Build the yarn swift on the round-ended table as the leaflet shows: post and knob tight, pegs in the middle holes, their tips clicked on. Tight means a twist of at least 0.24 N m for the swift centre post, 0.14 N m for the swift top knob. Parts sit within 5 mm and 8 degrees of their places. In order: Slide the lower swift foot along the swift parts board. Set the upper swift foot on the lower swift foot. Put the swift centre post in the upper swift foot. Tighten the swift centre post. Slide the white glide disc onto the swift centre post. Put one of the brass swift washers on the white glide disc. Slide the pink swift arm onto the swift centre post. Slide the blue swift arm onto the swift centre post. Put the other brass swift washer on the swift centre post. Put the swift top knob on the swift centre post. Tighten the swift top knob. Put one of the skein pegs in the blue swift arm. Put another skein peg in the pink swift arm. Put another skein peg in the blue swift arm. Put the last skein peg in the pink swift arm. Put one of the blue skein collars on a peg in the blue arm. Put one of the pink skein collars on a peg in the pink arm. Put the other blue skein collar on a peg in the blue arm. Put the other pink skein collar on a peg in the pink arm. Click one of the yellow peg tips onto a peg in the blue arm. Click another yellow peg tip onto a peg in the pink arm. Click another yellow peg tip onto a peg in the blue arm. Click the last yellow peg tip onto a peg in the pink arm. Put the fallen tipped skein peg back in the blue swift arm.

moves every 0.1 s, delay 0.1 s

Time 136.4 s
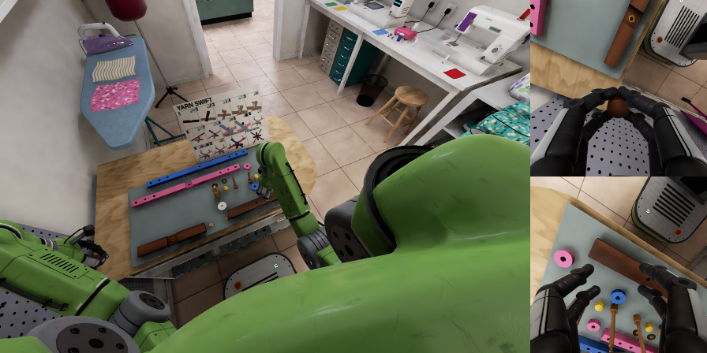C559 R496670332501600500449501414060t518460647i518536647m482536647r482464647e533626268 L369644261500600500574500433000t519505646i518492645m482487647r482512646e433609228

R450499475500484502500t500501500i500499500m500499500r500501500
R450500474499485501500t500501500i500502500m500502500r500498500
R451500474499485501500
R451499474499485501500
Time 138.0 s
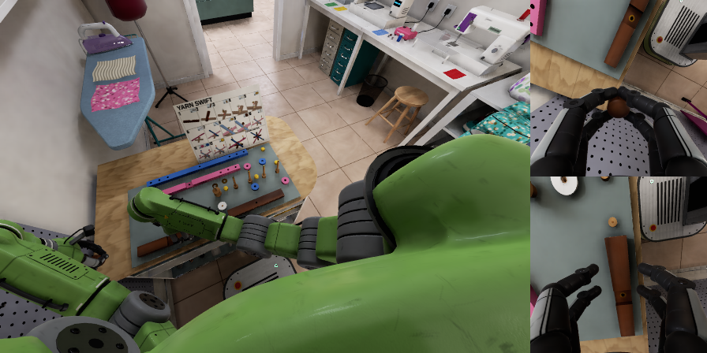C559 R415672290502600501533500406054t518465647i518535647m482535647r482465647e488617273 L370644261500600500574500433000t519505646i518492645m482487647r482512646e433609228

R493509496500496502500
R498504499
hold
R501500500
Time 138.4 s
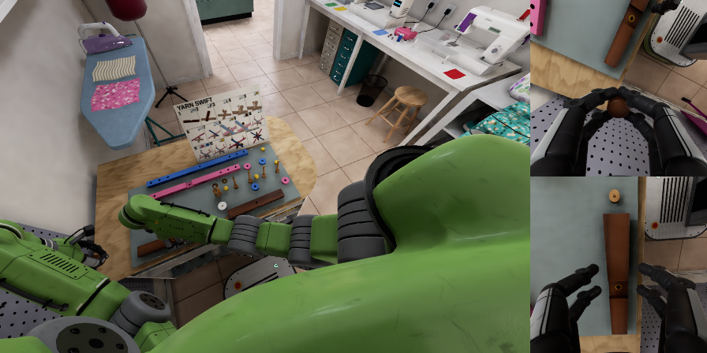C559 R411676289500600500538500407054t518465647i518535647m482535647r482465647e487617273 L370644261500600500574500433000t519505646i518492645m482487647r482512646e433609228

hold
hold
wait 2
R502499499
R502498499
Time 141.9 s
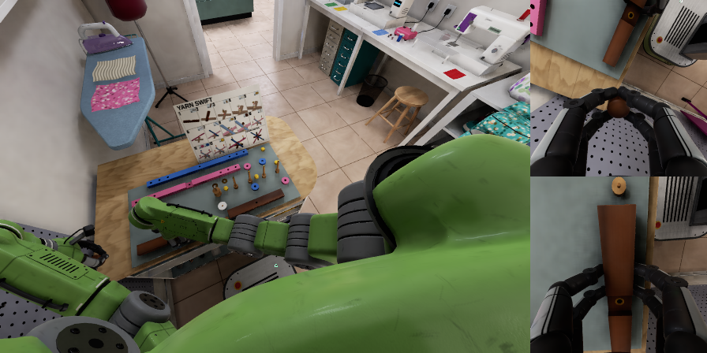C559 R412683293500600500538500407033t518476646i518525646m482525646r482476646e486618275 L370644261500600500574500433000t519505646i518492645m482487647r482512646e433609228

R504500537501498501500
R503501534501498501500
R502504522
R502507511
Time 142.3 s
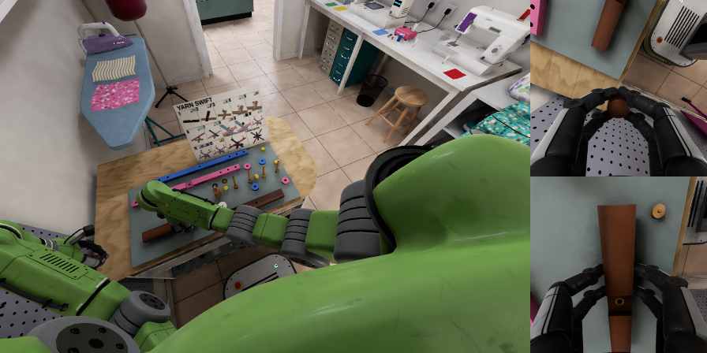C559 R412683307500600500541500409033t518476646i518525646m482525646r482476646e485616281 L370644261500600500574500433000t519505646i518492645m482487647r482512646e433609228

R502508503
R501503501
hold
hold
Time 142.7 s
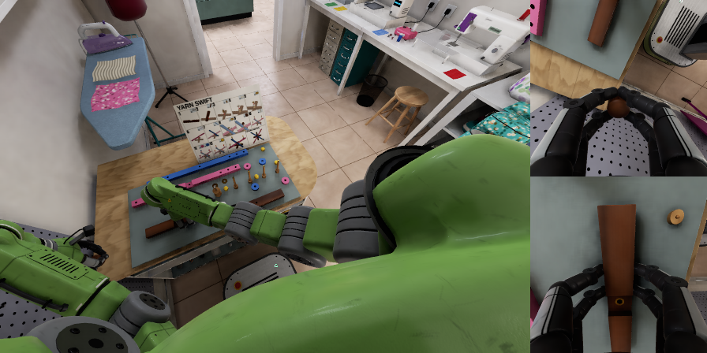C559 R413686308500600500541500409033t518476646i518525646m482525646r482476646e485616281 L370644261500600500574500433000t519505646i518492645m482487647r482512646e434609228

R501500500t500514495i500479493m500479493r500520493
Rt500501500i500499500m500499500r500501500
Rt500499500i500501500m500501500r500499500
R501500500500499500500t500499500i500501500m500501500r500499500
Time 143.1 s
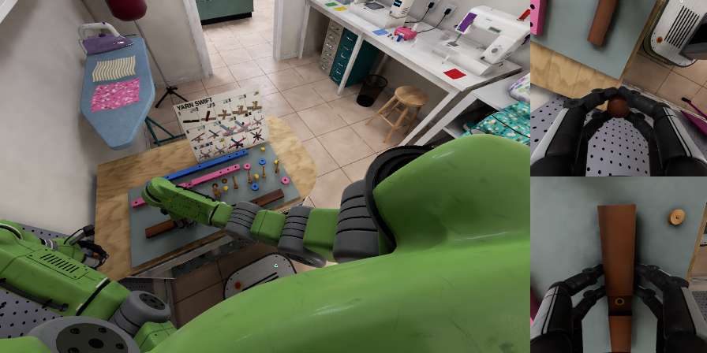C559 R412686309500600500541500409037t518474647i518527646m482527646r482474646e485616282 L369644261500600500574500433000t519505646i518492645m482487647r482512646e433609228

Rt500498500i500501500m500501500r500499500
Rt500498500i500502500m500502500r500498500
Rt500492500i500507500m500508500r500491500
Ri500508500r500492500
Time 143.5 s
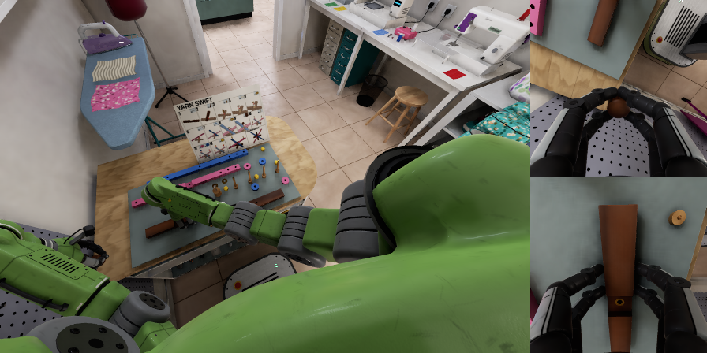C559 R413686309500600500541500409044t518471646i518530646m482531647r482471646e485616282 L370644261500600500574500433000t519505646i518492645m482487647r482512646e433609228

Ri500505500m500505500
Rm500501500
R502492499i500499500m500499500r500500501
R503479499
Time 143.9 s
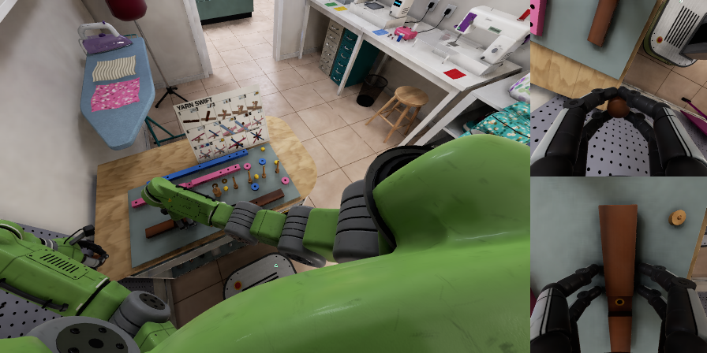C559 R413685309500600500541500409053t518466646i518535646m482535646r482465646e485616281 L370644261500600500574500433000t519505646i518492645m482487647r482512646e433609228

R513473502r500501500
R531476505
R547485507
R556493509
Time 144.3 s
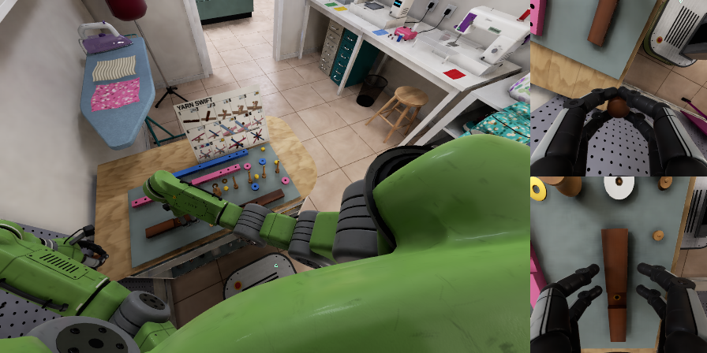C559 R424676310499600500541501409053t518466646i518534647m482534647r482466647e495620280 L370644261501600500574500433000t519505646i518492645m482487647r482512646e434609228

R558498509
R559500509
R558500509
R558501509500501499500
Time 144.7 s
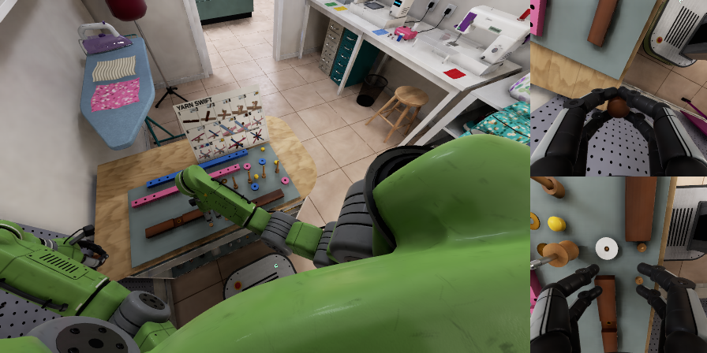C559 R447675314499600500541501409053t518466646i518534647m482534647r482466646e513626276 L369644261500600500574500433000t519505646i518492645m482487647r482512646e433609228

R557501509
R556501509
R548500508
R535500506
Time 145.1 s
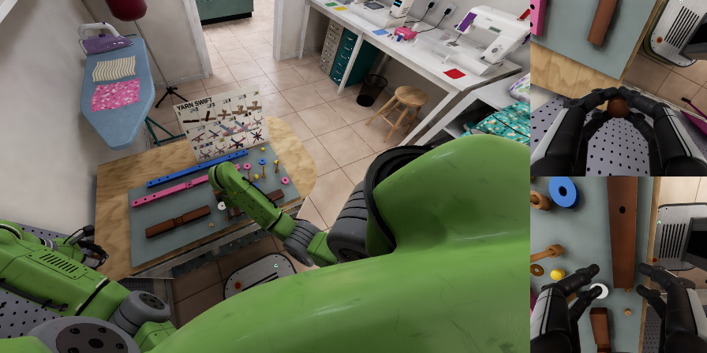C559 R469675318498600500541501409053t518466646i518534647m482534647r482466646e528628270 L369644261500600500574500433000t519505646i518492645m482487647r482512646e433609228

R522500504
R512500502
hold
R502500499
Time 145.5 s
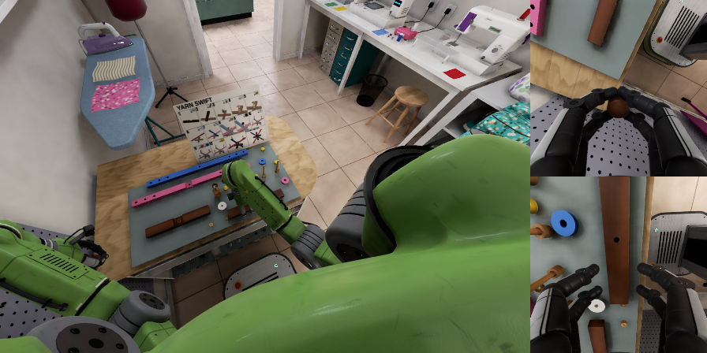C559 R475675319499600500541501409053t518466646i518534647m482534647r482466646e531628268 L369644261500600500574500433000t519505646i518492645m482487647r482512646e433609228

hold
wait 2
R500511501
R499521502499499499500
R500523501
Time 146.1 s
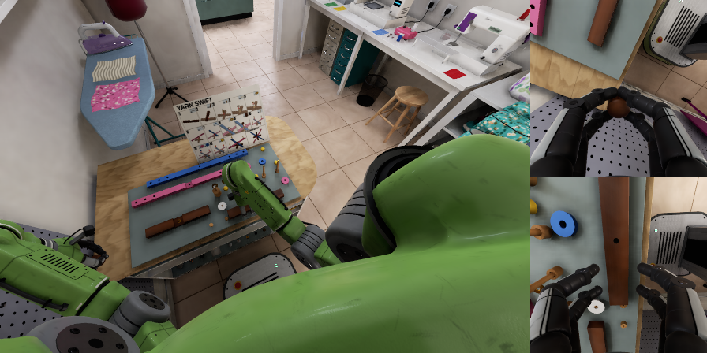C559 R475679320500600500541500409053t518466646i518534647m482534647r482466646e530629268 L369644261500600500574500433000t519505646i518492645m482487647r482512646e433609228

R501518500
R501511499
R501505499
Re502496498
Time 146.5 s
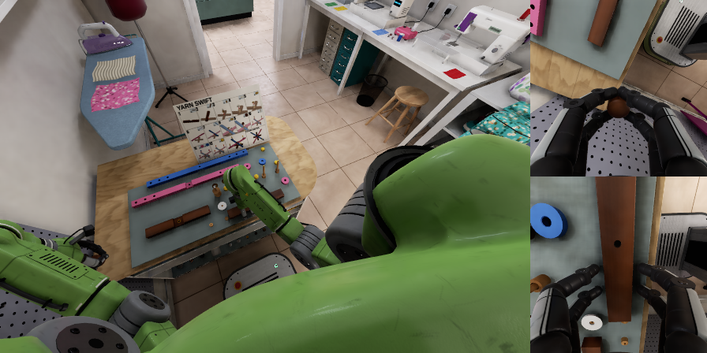C559 R474685320501600499541499409053t518466646i518534647m482534647r482466646e530631268 L369644261500600500574500433000t519505646i518492645m482487647r482512646e433609228

hold
hold
hold
Rt500505500i500495500m500495500r500505500
hold
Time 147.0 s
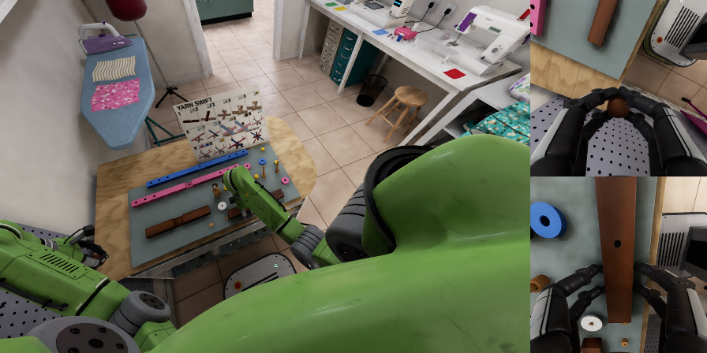C559 R474685320500600499541499409053t518466646i518534647m482534647r482467646e531630268 L369644261500600500574500433000t519505646i518492645m482487647r482512646e433609228

Rt500505500i500495500m500495500r500505500
Rt500505500i500495500m500495500r500505500
Rt500505500i500495500m500495500r500505500
Rt500505500i500495500m500495500r500505500
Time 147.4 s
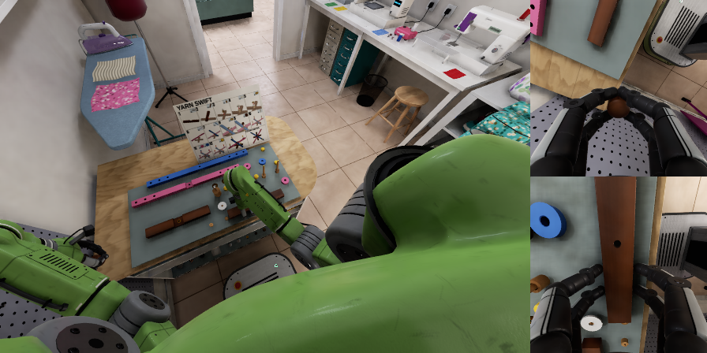C559 R474685320500600499541499409039t518473647i518528647m482528647r482473647e531630268 L369644261500600500574500433000t519505646i518492645m482487647r482512646e433609228

Rt500501500i500499500m500499500r500501500
Rt500510497i500485496m500485496r500515496
Rt500520492i500471488m500470488r500529488
Rt500528488i500461481m500461481r500539481
hold
Rt500526489i500463482m500463482r500537482
R501497500500501500500
R500488500501504501500
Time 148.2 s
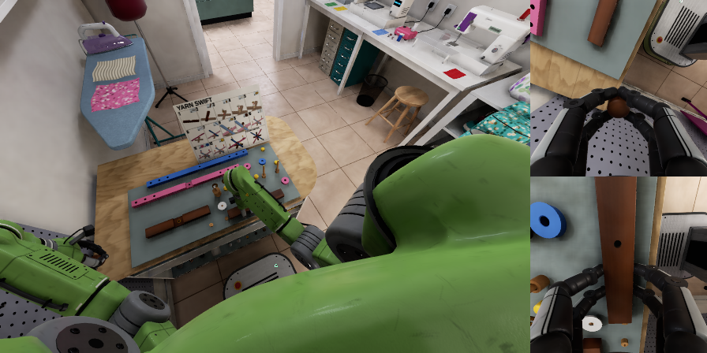C559 R475686320501600499541499409033t518476646i518525646m482525646r482476646e531630268 L369644261500600500574500433000t519505646i518492645m482487647r482512646e433609228

R497479499501509501500
R491475499500513501500
R484477500500517501500
R477484501501519501500
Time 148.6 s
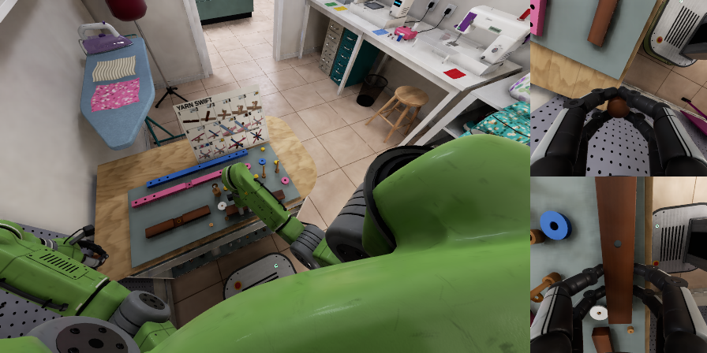C559 R472678320499600500528500404033t518476646i518525646m482525646r482476646e528628270 L369644261500600500574500433000t519505646i518492645m482487647r482512646e433609228

R472492500501519500500
R470496500501519500500
R470498500501519501500
R471499500501518502500
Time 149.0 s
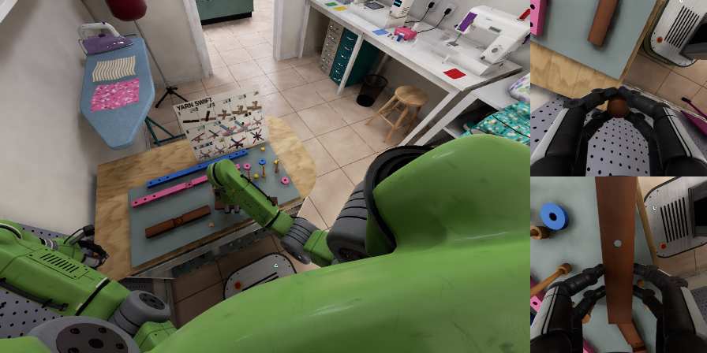C559 R460674320499600502500502400033t518476646i518525646m482525646r482476646e520628274 L369644261500600500574500433000t519505646i518492645m482487647r482512646e433609228

R471499500501518502500
R471498500501519501500
R470498500501519501500
R470499500501519501500
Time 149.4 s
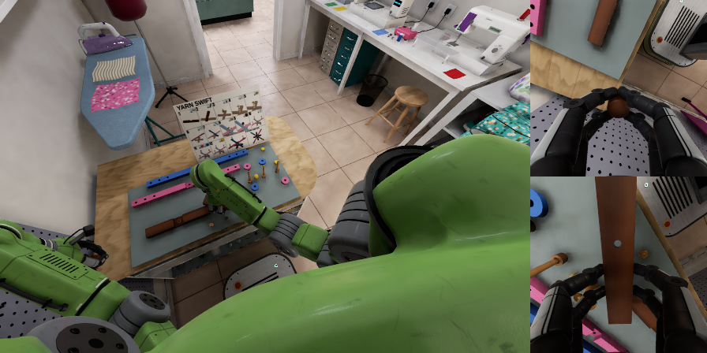C559 R447674320498600504473503404033t518476646i518525646m482525646r482476646e511627278 L369644261500600500574500433000t519505646i518492645m482487647r482512646e433609228

R471499500501519501500
R471498500502518501500
R471498500502518501500
R471499500501519501500
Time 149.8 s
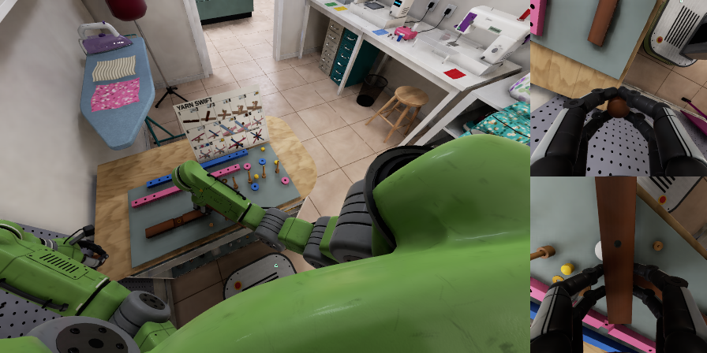C559 R434675320499600506448505415033t518476646i518525646m482525646r482476646e501625281 L369644261500600500574500433000t519505646i518492645m482487647r482512646e433609228

R471499500501519501500
R470499500502519501500
R470499500502519501500
R471499500501519501500
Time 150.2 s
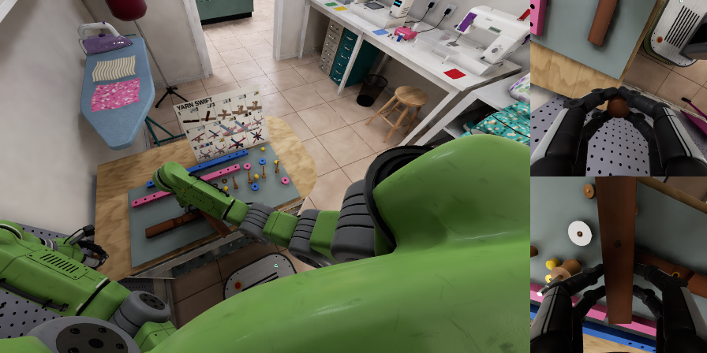C559 R422675320501600508426506433033t518476646i518525646m482525646r482476646e489619283 L369644261500600500574500433000t519505646i518492645m482487647r482512646e433609228

R472500500501518501500
R476502500501516500500
R481503500501514500500
R489502500501509501500
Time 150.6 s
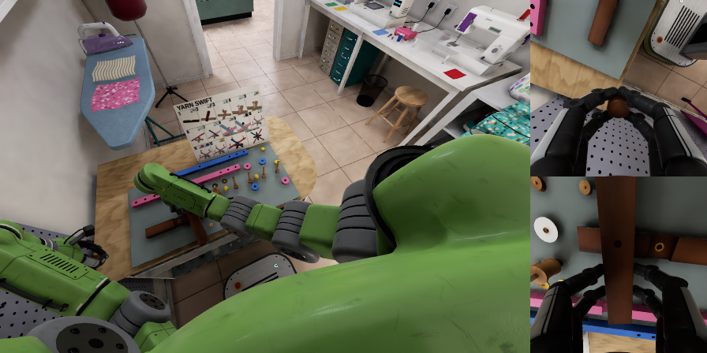C559 R410676321504599509412508454033t518476646i518525646m482525646r482476646e479611286 L370644261500600500574500433000t519505646i518492645m482487647r482512646e434609228

R496500500500503501500
R500499500
hold
hold
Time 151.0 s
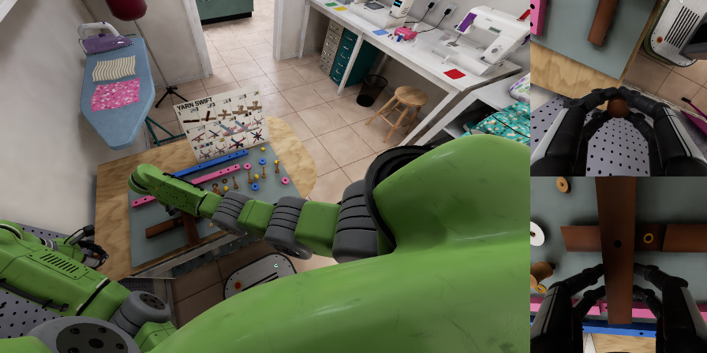C559 R408676321504599510409507458033t518476646i518525646m482525646r482476646e477610286 L370644261500600500574500433000t519505646i518492645m482487647r482512646e434609228

hold
R494500495
R487500491499501501500
R482500490
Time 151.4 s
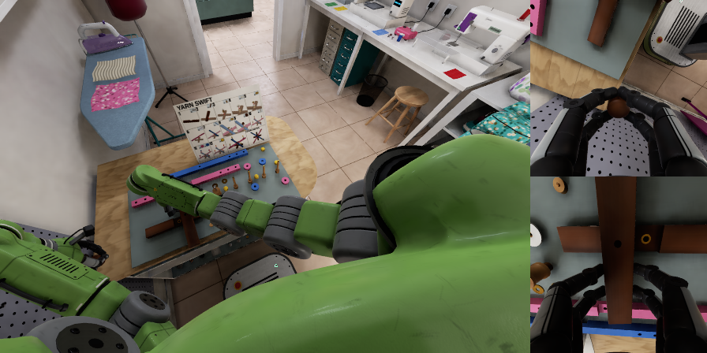C559 R405677319503600509409507459033t518476646i518525646m482525646r482476646e475608286 L370644261500600500574500433000t519505646i518492645m482487647r482512646e433609228

R482502490
R487504492
R494505495499500501500
hold
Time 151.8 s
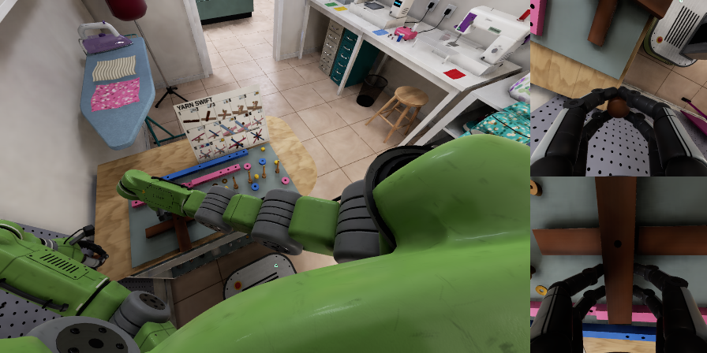C559 R399679316503600509409506459033t518476646i518525646m482525646r482476646e469601286 L370644261500600500574500433000t519505646i518492645m482487647r482512646e434609228

hold
R502499500
hold
hold
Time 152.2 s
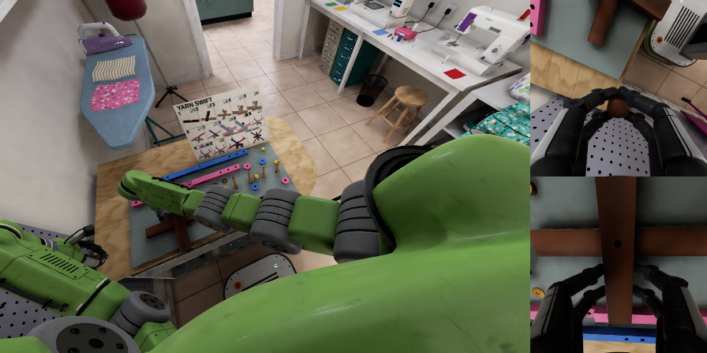C559 R399680316503600508409506459033t518476646i518525646m482525646r482476646e469601286 L370644261500600500574500433000t519505646i518492645m482487647r482512646e434609228

hold
R502500499500501499500
R502502500
R501501501
R501500502
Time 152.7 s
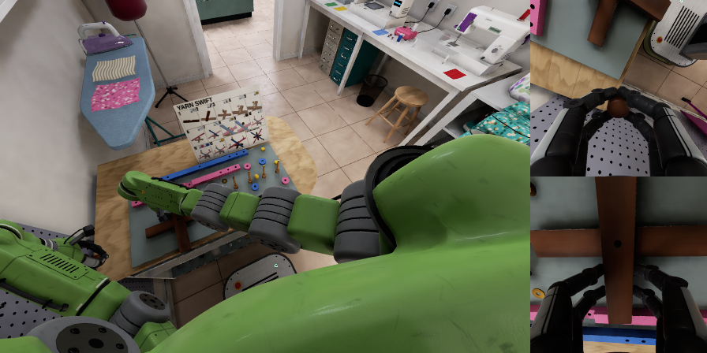C559 R399680316504600508409507460033t518476646i518525646m482525646r482476646e467598286 L370644261500600500574500433000t519505646i518492645m482487647r482512646e434609228

hold
R501499501
R500500501499500500500e491483505
R501500500498500499500e488470507
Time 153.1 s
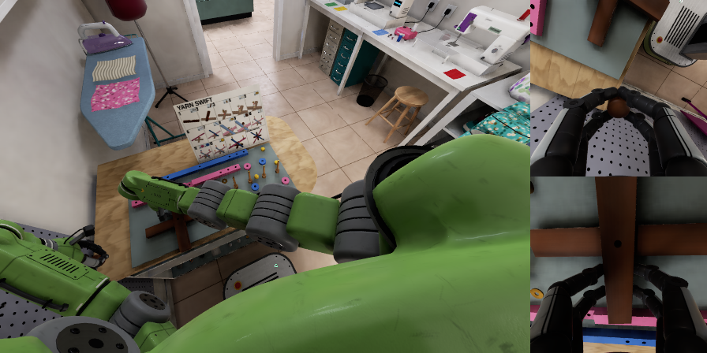C559 R399681317504600508409507460033t518476646i518525646m482525646r482476646e465594288 L370644261500600500574500433000t519505646i518492645m482487647r482512646e434609228

R503500498498500499500e491477506
R503498498498500500500
hold
R503498499
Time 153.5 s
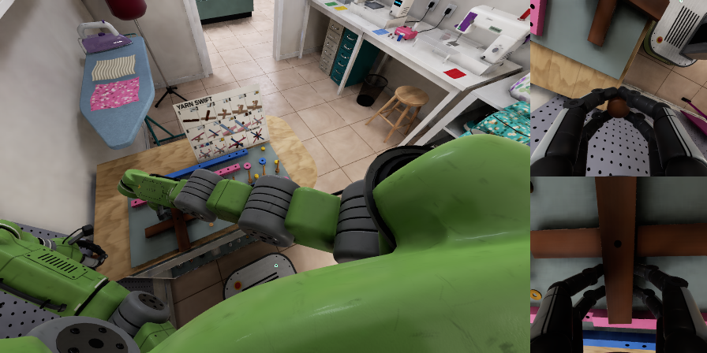C559 R399681317505600505409506460033t518476646i518525646m482525646r482476646e463587289 L370643261500600500574500433000t519505646i518492645m482487647r482512646e434608228

hold
hold
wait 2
R502496499e506514498
R502492499e512524496
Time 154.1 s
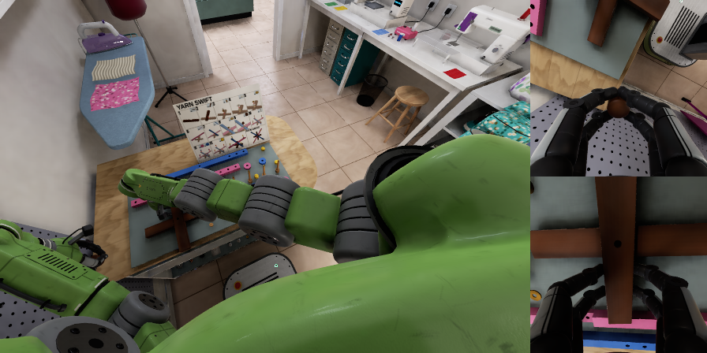C559 R399681317505600505409506460033t518476646i518525646m482525646r482476646e464590289 L370643261500600500574500433000t519505646i518492645m482487647r482512646e434608228

R503491499e511521496
R503491499
R503494499
hold
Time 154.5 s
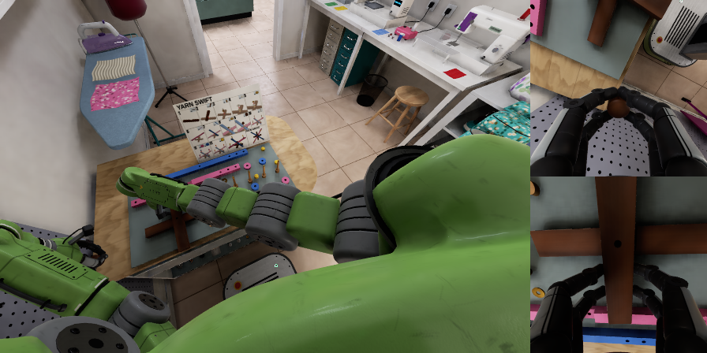C559 R399678317504600505409506460033t518476646i518525646m482525646r482476646e467596288 L370643261500600500574500433000t519505646i518492645m482487647r482512646e434608228

hold
hold
R503499499 B501501500
R505498498 B502502500
R507498497 B504504500
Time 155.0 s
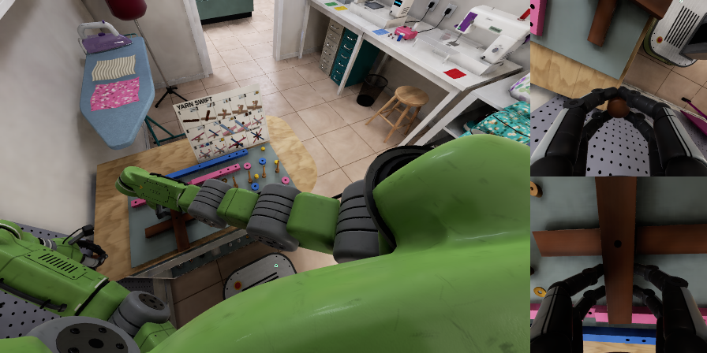C559 R399678317504600505409506460033t518476646i518525646m482525646r482476646e467598287 L370643261500600500574500433000t519505646i518492645m482487647r482512646e433608228

R509499496 B506506500
R511500496 B507507500
R512500495 B508508500
R514499495 B509509499
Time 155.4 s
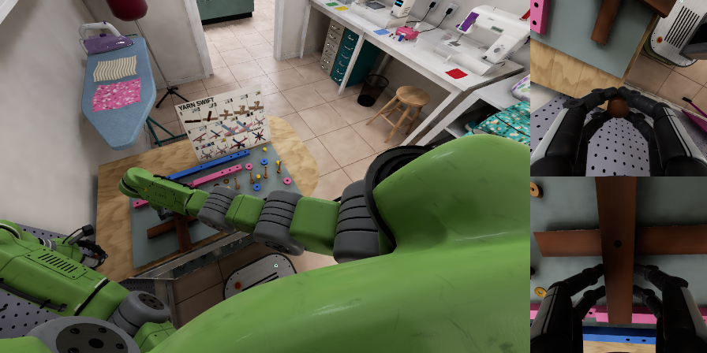C559 R403678315504600505409506460033t518476646i518525646m482525646r482476646e472606286 L370643261500600500574500433000t519505646i518492645m482487647r482512646e433608228

R515498494 B511511499
R516499495 B511511500
R516499494 B511511500
R516500494 B511511500
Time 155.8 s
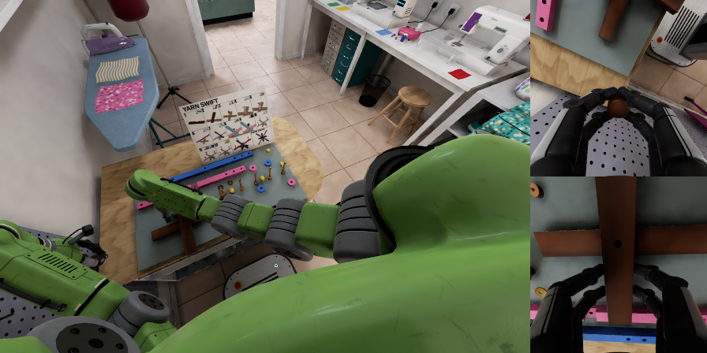C559 R409678313504600505409506460033t518476646i518525646m482525646r482476646e479613283 L370643261500600500574500433000t519505646i518492645m482487647r482512646e433608228

R517499494 B512512499
R516499494 B511511500
R514499495e511511495 B510510500
R513499495e510510496 B510509500
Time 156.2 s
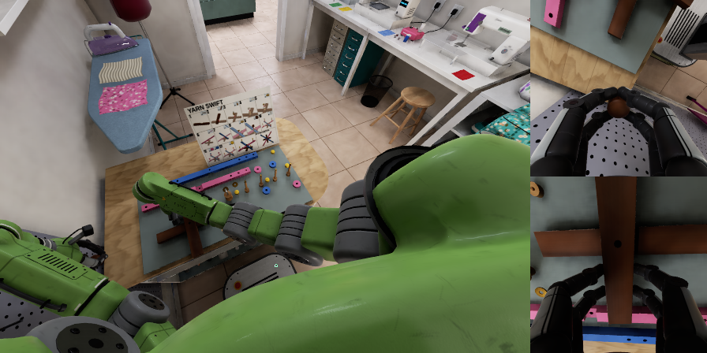C559 R415678311504600506409506460033t518476646i518525646m482525646r482476646e485618281 L370643261500600500574500433000t519505646i518492645m482487647r482512646e433608228

R512498495e509508497 B509509499
R510499496e507505497 B507507500
R509500497e506504498 B505506500
R507498498e504502499 L502499499 B504504500
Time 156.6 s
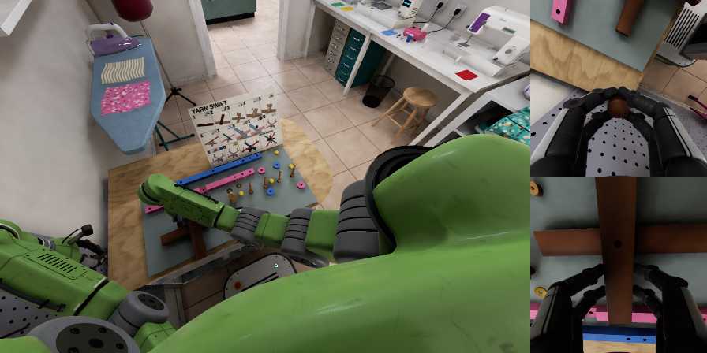C559 R419677309504600505409506460033t518476646i518525646m482525646r482476646e489621279 L370643261501600500574500433000t519505646i518492645m482487647r482512646e434608228

Re502500500
R502499499
hold
hold
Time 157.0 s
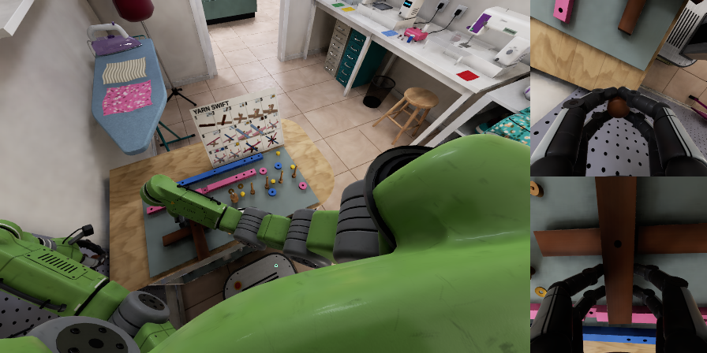C559 R421678309504600505409506460033t518476646i518525646m482525646r482476646e490622279 L370643261500600500574500433000t519505646i518492645m482487647r482512646e434608228

hold
hold
R499501498501499501500
R499502497502498502500
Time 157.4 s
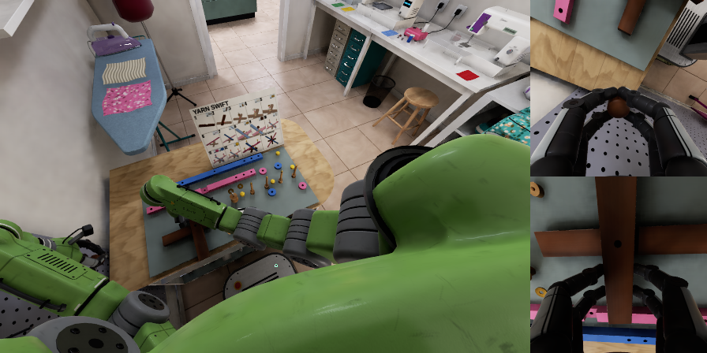C559 R420678309504600506409506460033t518476646i518525646m482525646r482476646e490622279 L370643261500600500574500433000t519505646i518492645m482487647r482512646e434608228

R500501497502499501500
hold
hold
hold
